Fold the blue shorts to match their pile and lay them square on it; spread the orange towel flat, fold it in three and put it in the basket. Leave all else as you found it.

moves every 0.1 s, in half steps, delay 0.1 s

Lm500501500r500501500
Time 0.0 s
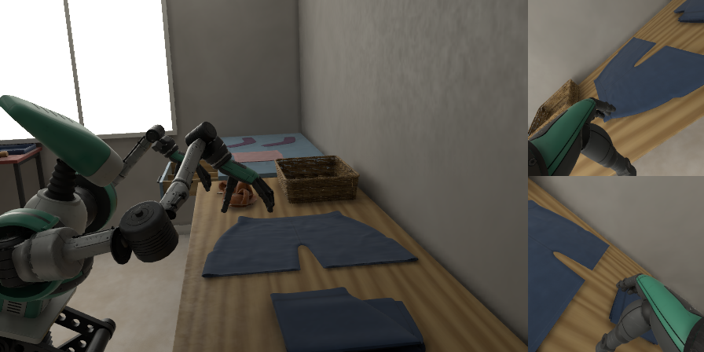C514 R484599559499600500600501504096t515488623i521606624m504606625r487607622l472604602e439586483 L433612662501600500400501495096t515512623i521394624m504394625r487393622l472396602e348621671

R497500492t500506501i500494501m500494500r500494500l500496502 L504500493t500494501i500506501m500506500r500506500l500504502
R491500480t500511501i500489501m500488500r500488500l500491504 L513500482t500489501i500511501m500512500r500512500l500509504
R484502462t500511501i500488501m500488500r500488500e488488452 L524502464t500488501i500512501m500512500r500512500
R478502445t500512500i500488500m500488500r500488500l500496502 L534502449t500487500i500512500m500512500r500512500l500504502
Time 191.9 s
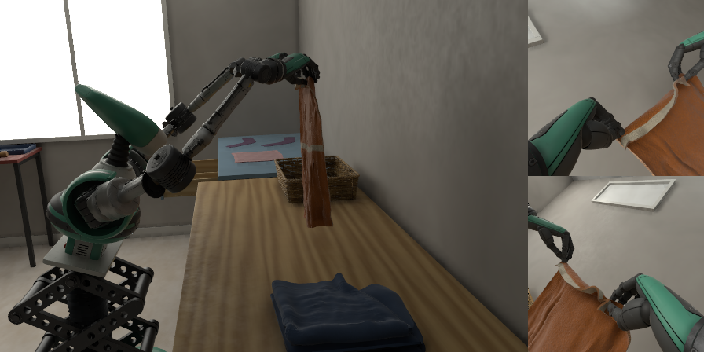C514 R530522615555562556544422544000t521547621i523565627m504559626r488553622l473556609e439569551 L526523674572562468444579525000t512451623i522452625m503447627r487453622l472451609e418560730

hold
hold
hold
hold
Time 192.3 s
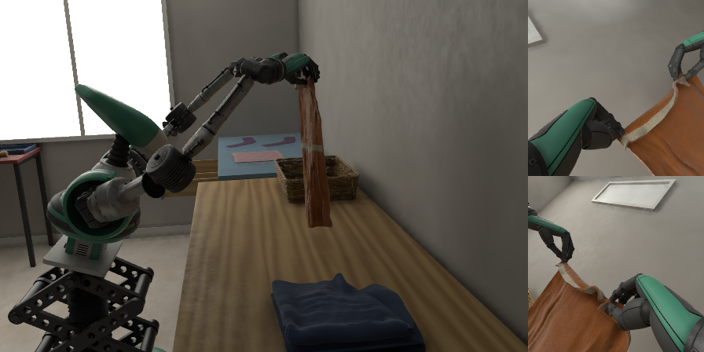C514 R530522615555562556544422544000t521547621i523565627m504559626r488553622l473556609e439569551 L526522674572562468444579525000t512451623i522452625m503447627r487453622l472451609e418560730

hold
hold
hold
hold
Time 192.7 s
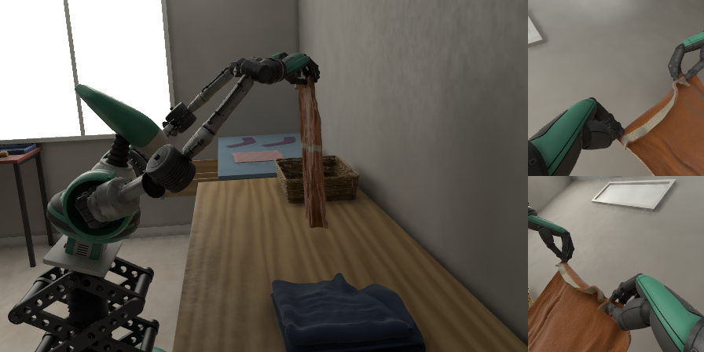C514 R530522615555562556544422544000t521547621i523565627m504559626r488553622l473556609e439569551 L526523674572562468444579525000t512451623i522452625m503447627r487453622l472451609e418560730

hold
hold
hold
hold
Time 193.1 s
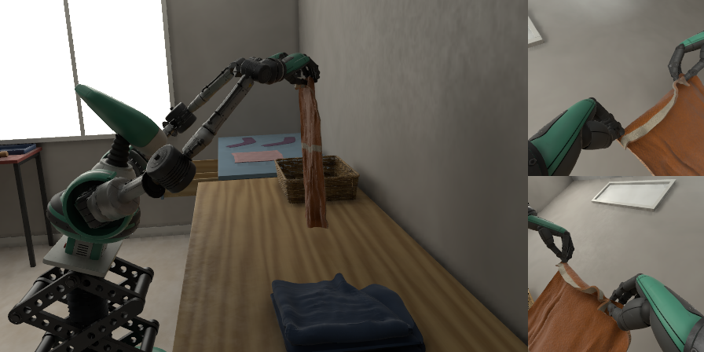C514 R530522615555562556544422544000t521547621i523565627m504559626r488553622l473556609e439569551 L526523674572562468444579525000t512451623i522452625m503447627r487453622l472451609e418560730

hold
hold
hold
hold
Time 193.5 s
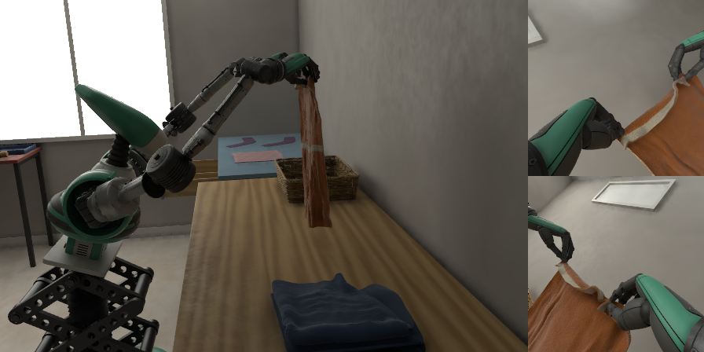C514 R530522615555562556544422544000t521547621i523565627m504559626r488553622l473556609e439569551 L526523674572562468444579525000t512451623i522452625m503447627r487453622l472451609e418560730

hold
hold
hold
B504500500
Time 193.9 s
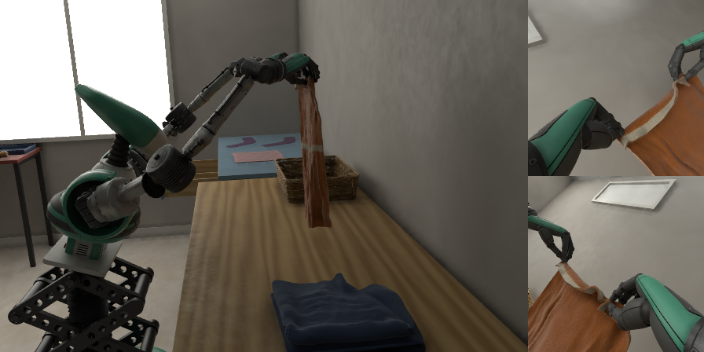C514 R530522615555562556544422544000t521547621i523565627m504559626r488553622l473556609e439569551 L526523674572562468444579525000t512451623i522452625m503447627r487453622l472451609e418560730

B510500500
B517499500
B523499500
B527499500
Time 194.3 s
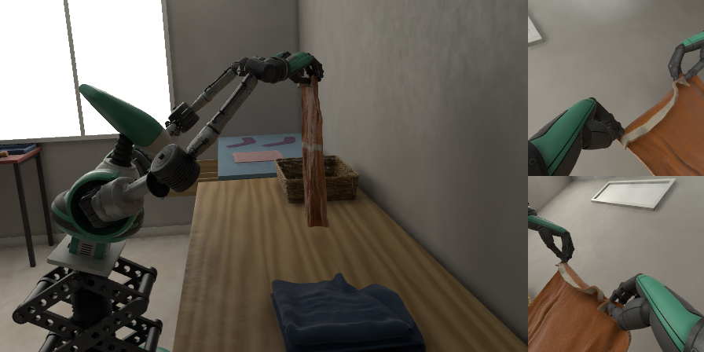C514 R534522615555562556544422544000t521547621i523565627m504559626r488553622l473556609e443569551 L530522674572562468444579525000t512451623i522452625m503447627r487453622l472451609e421559731

B531499500
B533498500
B534498500
B532498500
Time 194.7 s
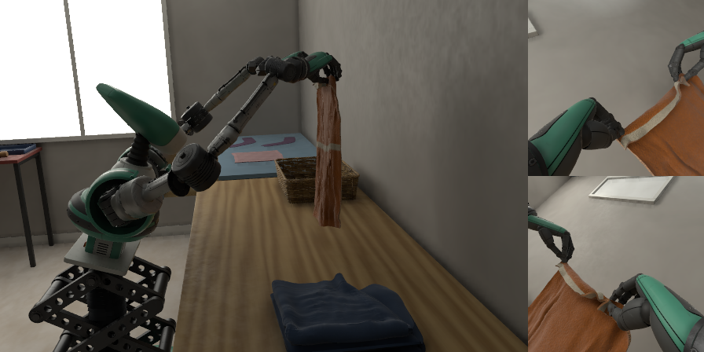C514 R549522616555562556544422544000t521547621i523565627m504559626r488553622l473556609e459569552 L545522674572562468444579525000t512451623i522452625m503447627r487453622l472451609e437559731

B531499500
B528499500
B523499500
B517499500
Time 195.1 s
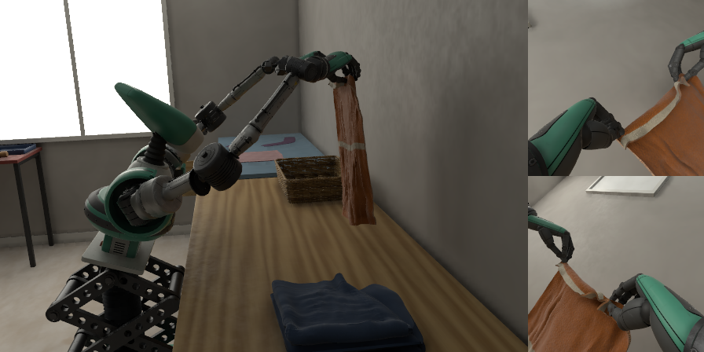C514 R561523616555562556544422544000t521547621i523565627m504559626r488553622l473556609e470569552 L557523675572562468444579525000t512451623i522452625m503447627r487453622l472451609e449560731

B512500500
hold
hold
hold
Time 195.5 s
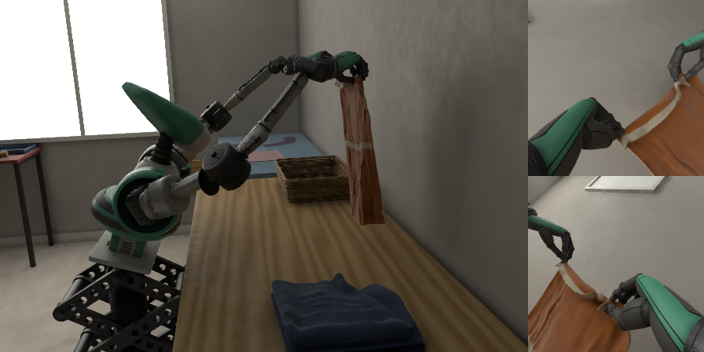C514 R564523616555562556544422544000t521547621i523565627m504559626r488553622l473556609e473569552 L560523675572562468444579525000t512451623i522452625m503447627r487453622l472451609e452560732

hold
hold
hold
hold
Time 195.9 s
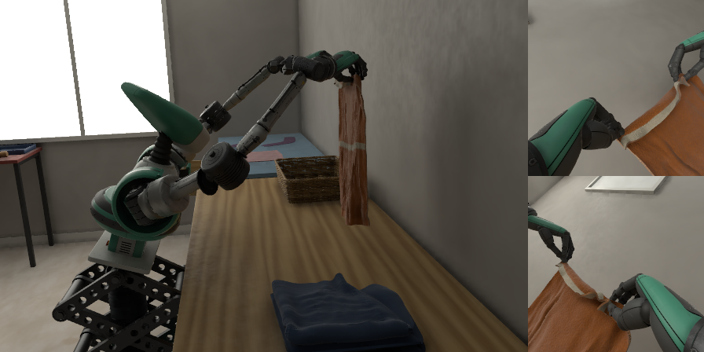C514 R564522616555562556544422544000t521547621i523565627m504559626r488553622l473556609e473569552 L560523675572562468444579526000t512451623i522452625m503447627r487453622l472451609e451559732

hold
hold
hold
hold
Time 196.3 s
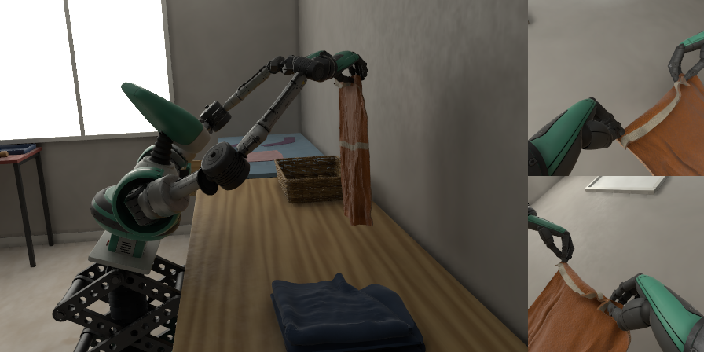C514 R564522616555562556544422544000t521547621i523565627m504559626r488553622l473556609e473569552 L560522675572562468444579525000t512451623i522452625m503447627r487453622l472451609e452560732

R500500500497500500500 L500502500503500500500
R501500501494502497500 L503502500503498500500
R503500503490502496500 L504504499506498500500
R504500501487502496500 L506504500508498500500
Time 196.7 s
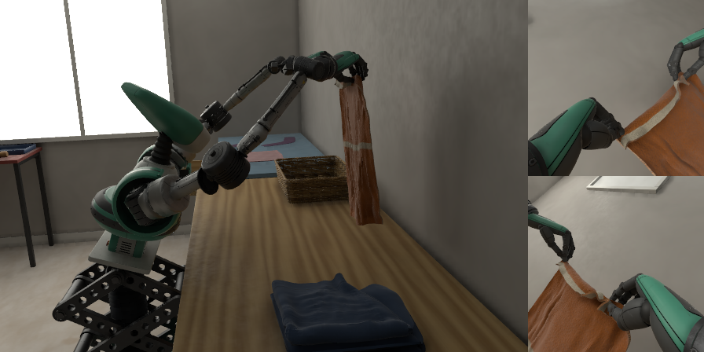C514 R564523616556563553543423547000t521547621i523565627m504559626r488553622l473556609e473569553 L561523675572562470443578527000t512451623i522452625m503447627r487453622l472451609e452559731

R507498501484504496500 L506506500510496501500
R507498501484504496500 L507506499510496501500
R506500503483504494500 L507506499511496500500
R506502503483504494500 L508508500511496500500
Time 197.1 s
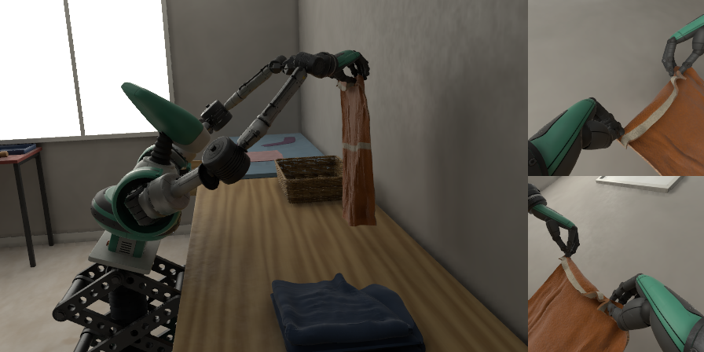C514 R566523617559567546542426553000t521547621i523565627m504559626r488553622l473556609e473567556 L562525675572565475442576530000t512451623i522452625m503447627r487453622l472451609e452559730

R507500501483504494500 L508508500511496500500
R507500504483502494500 L508508500511496500500
R507502501483504494500 L507508501510496501500
R506500503483504494500 L508508500510496501500
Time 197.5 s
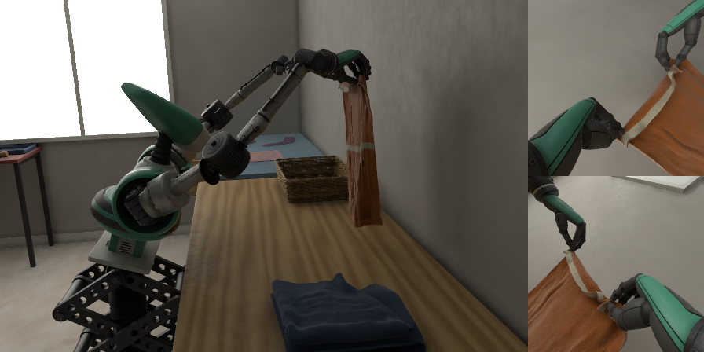C514 R568524617563570535541433562000t521546621i523565627m504559626r488553622l473556609e473564561 L564527675572567483441573535000t512450623i522452625m503447627r487453622l472451609e454558727

R506500503483504494500 L507508499511496500500
R506500503483504494500 L507508499511496500500
R509502503483504494500 L508508500511496500500
R509500503483504494500 L508508500511496500500
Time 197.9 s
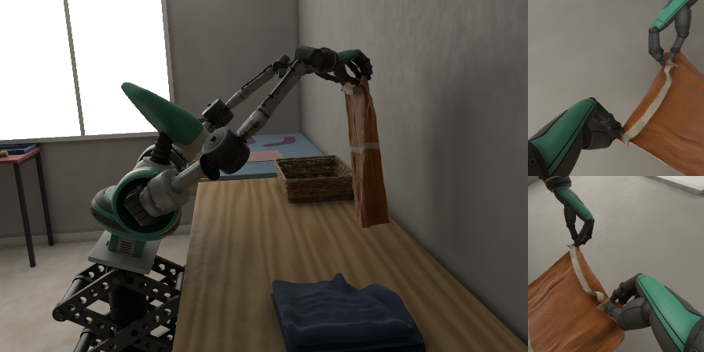C514 R570524617566571524540439568000t522546621i523565627m504558626r488553622l473556609e473561565 L566529675573568490440570539000t512449622i522453625m503449626r487453622l472451609e455557725

R507502504483502494500 L507508499511496500500
R506500503483502494500i497476491 L507508499510496501500t507473485
R506502503482504496500 L507508499510496501500
R506502503483504494500 L508508497511496500500t503508502i499497501m501501499r500496500l500497500
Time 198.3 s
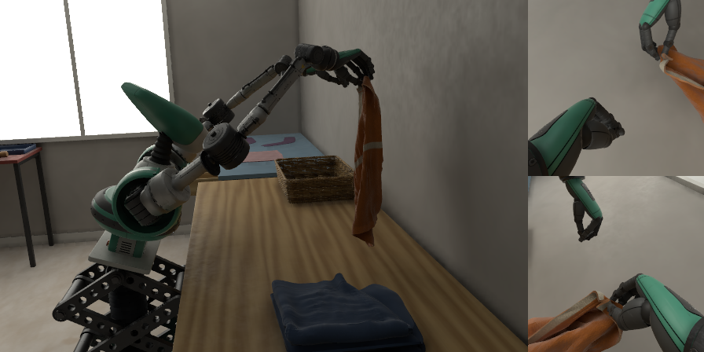C514 R571525617569571516539445574000t521546621i522565627m504558625r488553622l473556609e473560568 L568531675572569497438567542000t512449622i522453625m503449626r487453622l472451609e455557723

R506502506484504496500 L507506499511498500500l500496500
R506500503487502496500 L507506499508498500500
R504500504489502497500 L506506500506498500500t504491497i499507497m501505497
R503500503491502497500 L503504500504498501500t503492497i500506498m500504498
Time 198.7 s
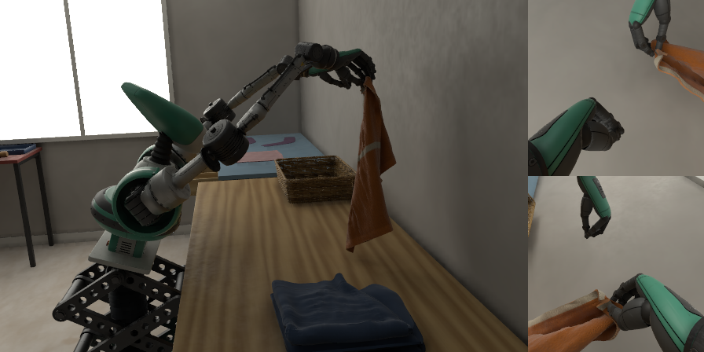C514 R573526618571570506540453579000t521546621i521565627m504557625r488553622l473556609e473558573 L570532675572569503437563546000t512452622i521451625m503448626r487449622l472447609e456556721

Lt503498499i501502499m500503499
Lt502505501i501499501m500501500
R499498499 Lt501507501i501497501
Lt501505501
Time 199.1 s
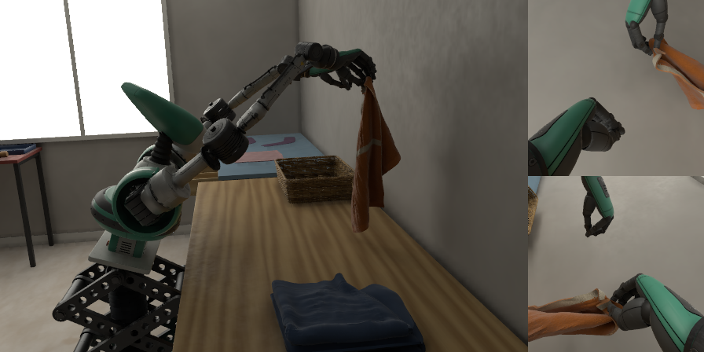C514 R573526618572569504540454579000t521546621i521565627m504557625r488553622l473556609e472557574 L570533675572570504437562546000t512452622i522451625m503448626r487449622l472447609e457556720

Lt501502500i500499500
Lt501502500
Lt501501500
Lt500501500
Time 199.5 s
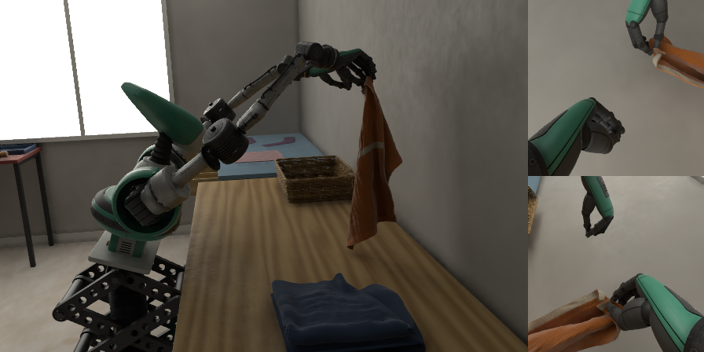C514 R573526618572569504540454579000t521546621i521565627m504557625r488553622l473556609e472557574 L570533675572570504437562546000t513453621i523450625m503449626r487449622l472447609e457556720

Li501499500
Lt500502500
Li501499501
hold
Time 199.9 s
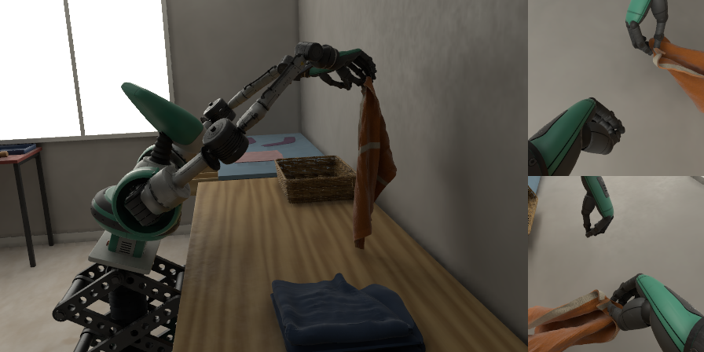C514 R573526618572569504540454579000t521546621i521565627m504557625r488553622l473556609e472557574 L570533675572570504437562546000t513454621i524449626m503449626r487449622l472447609e456556720

hold
Li499501500
hold
hold
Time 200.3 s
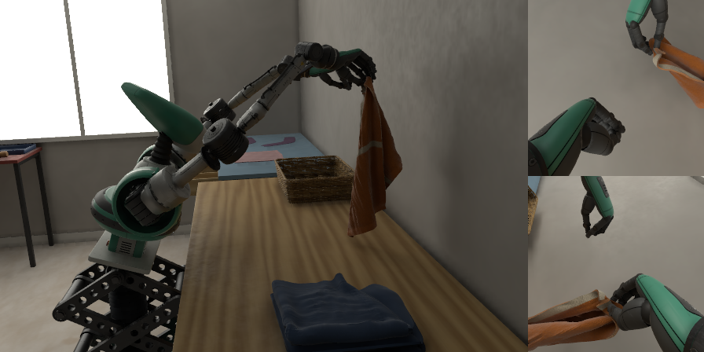C514 R573526618572569504540454579000t521546621i521565627m504557625r488553622l473556609e472557574 L570533675572570504437562546000t513454621i523449626m503449626r487449622l472447609e456556720

hold
hold
hold
hold
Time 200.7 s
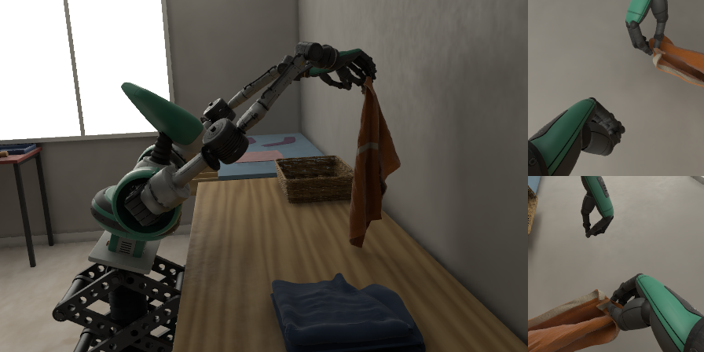C514 R573526618572569504540454579000t521546621i521565627m504557625r488553622l473556609e472557574 L570533675572570504437562546000t513455621i523449626m503449626r487449622l472447609e456556720

hold
hold
hold
hold
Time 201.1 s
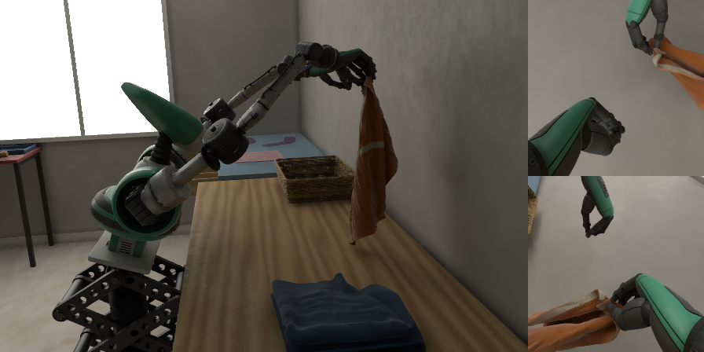C514 R573526618572569504540454579000t521546621i521565627m504557625r488553622l473556609e472557574 L570533675572570504437562546000t513455621i523449626m503449626r487449622l472447609e456556720

hold
hold
R497498500
hold
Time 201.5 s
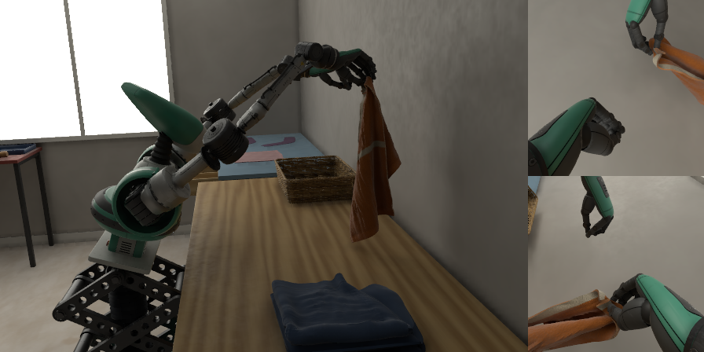C514 R573526618572569504540454579000t521546621i521565627m504557625r488553622l473556609e472557573 L570533675572570504437562546000t513455621i523449626m503449626r487449622l472447609e456556720

hold
hold
hold
hold
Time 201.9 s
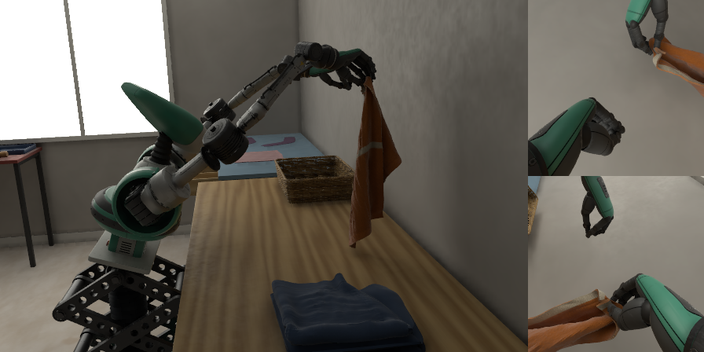C514 R573526618572569504540454579000t521546621i521565627m504557625r488553622l473556609e472557573 L570533675572570504437562546000t513455621i523449626m503449626r487449622l472447609e457556720

Lm500500499
hold
hold
R496498501 L496502504497502500500t500501501i501499500r500499500
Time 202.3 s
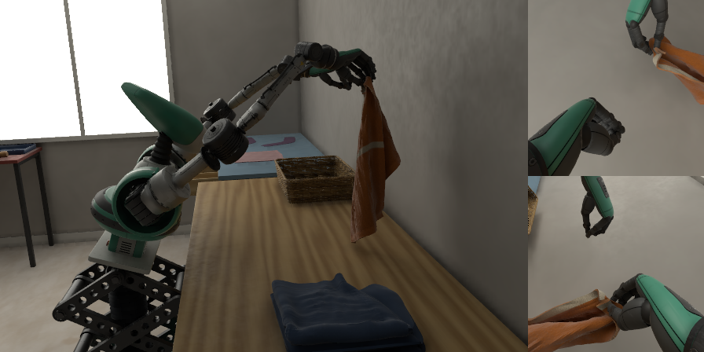C514 R573526618572569504540454579000t521546621i521565627m504557625r488553622l473556609e472557573 L570533675572570504437562546000t513455621i523449626m503449626r487449622l472447609e456556720

R493498501 L492506506496506501500t499510502i501493502m500492501r499492501l499492501
R487496502499500501500 L486512511493510501500t499524503i501478503m498481502r499480501l498482501
R483496503 L480516514489514503500t500530501i500472501m499477501r500478500l499478501e488516541
R479496502 L476520519486516503500t501523500i500480500m501480499r501480499l501481499
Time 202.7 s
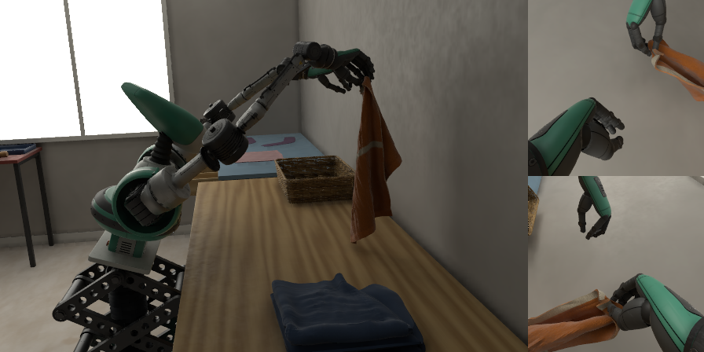C514 R571525618571570504540454579000t521546621i521565627m504557625r488553622l473556609e472557571 L567535677571570496439564547029t512476624i524431629m502431627r487431623l471430611e455559726

R476496502501500501500 L473524519484516504500i499487498l502489499
R476496502 L470528516484518504500t501504500i498495498l501494499
R476496502500500503500 L470526516484518504500
R475498503e490496479 L469528514484518504500t501499501
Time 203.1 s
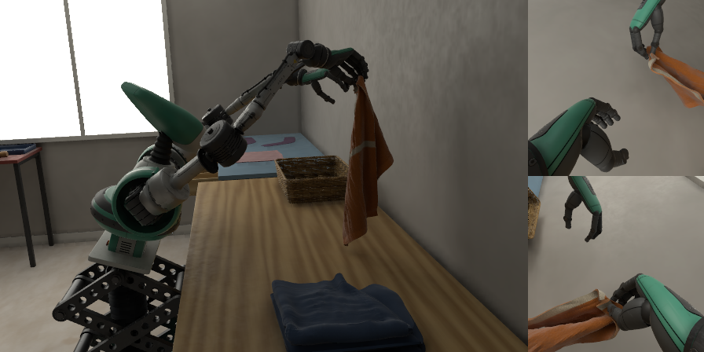C514 R567525619571570505540454579000t521546621i521565627m504557625r488553622l473556609e472558567 L562540679568571482442567547052t513487623i522420627m503420626r488420622l472419610e453563734

R475498503e489494477 L468528513484518504500
R475496503 L466530512484518504500
R475496503500500503500 L468530510484520504500t501499500i499500499
R473498502 L468532507483520506500
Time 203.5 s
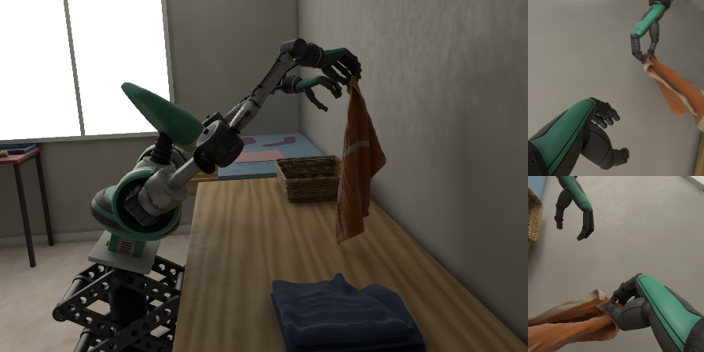C514 R561525619570571504541455579000t521546621i521565627m504557625r488553622l473556609e469557562 L555547682562569464447571546051t514486624i521420626m504420626r488420622l472418609e449574745

R473498502 L466532506484518504500
R473498502 L463532503489516503500
R473496502500500503500 L463534500492516503500
R473498502 L462534499494514503500e476526524
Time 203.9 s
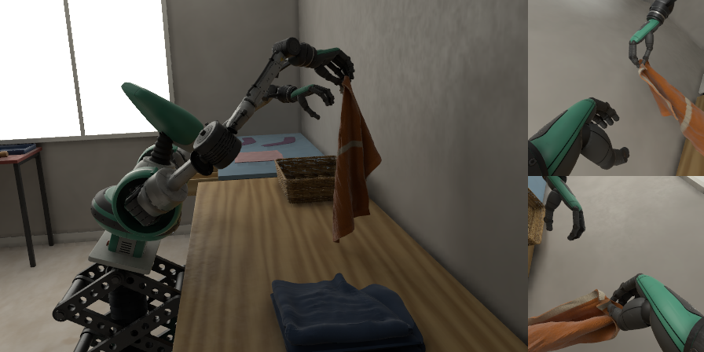C514 R557525620570572504541455579000t521546621i521565627m504557625r488553622l473556609e468557559 L548553682557567452451574545051t515486624i521420625m504420626r488420622l472418609e446580749

R473498502 L462536499497514500500e475524526
R473498502 L459536499499514499500
R470496502499500501500 L458538498500514500500
R470498502500500503500 L458540498500512500500
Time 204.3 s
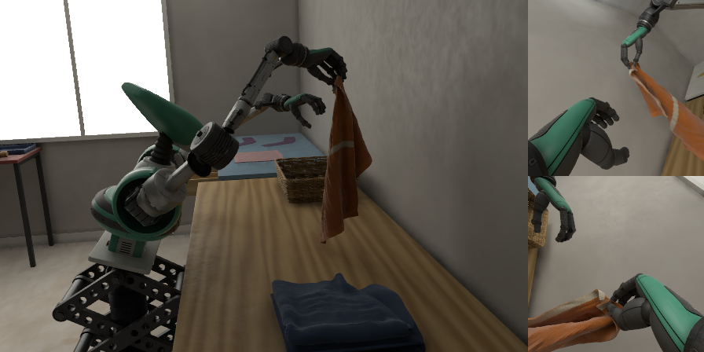C514 R551525620569573504542456579000t521546621i521565627m504557625r488553622l473556609e466557555 L539561681551566445456575549051t515486624i521420625m504420626r488420622l472418609e440587756

R470498502 L456540496499512501500
R470500502 L453540496497512500500
R470498502499500501500 L452542495499514499500
R469498503 L452542495499514499500
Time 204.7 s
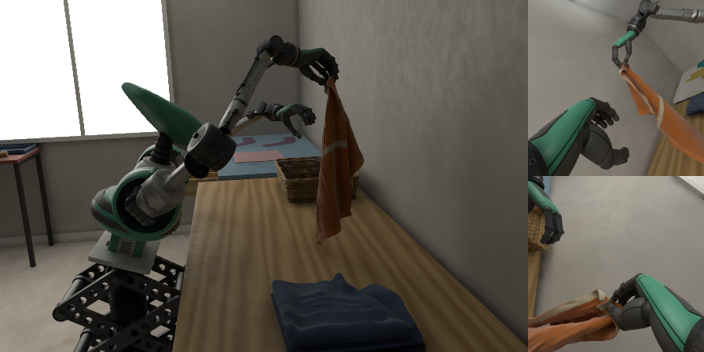C514 R545525620568573504543456579000t521546621i521565627m504557625r488553622l473556609e465557552 L529570680547565440460576551051t515486624i521420625m504420626r488420622l472418609e433593760

R469498503500500503500e487494487 L452544492500514500500
R473500502e486494486 L455540492500512500500
R475498500 L458536492500510500500
R480498500 L467530493499508501500
